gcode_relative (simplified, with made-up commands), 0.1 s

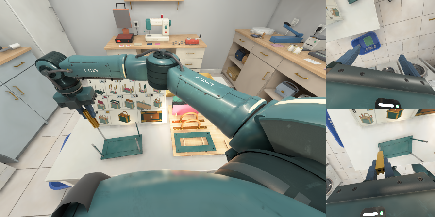R 520 70 224, 0 0 -100, -35 -94 0, 19. L 476 377 426, 0 0 -100, -61 79 0, 110. Base. Head -29 46. Camera 100 -39 585, 61 -34 -72, -49 -87 0

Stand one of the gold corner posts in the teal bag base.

T1 G91 G1 X0.1 Y0.0 Z-1.5 A0.0 B0.0 C0.0 S0.0
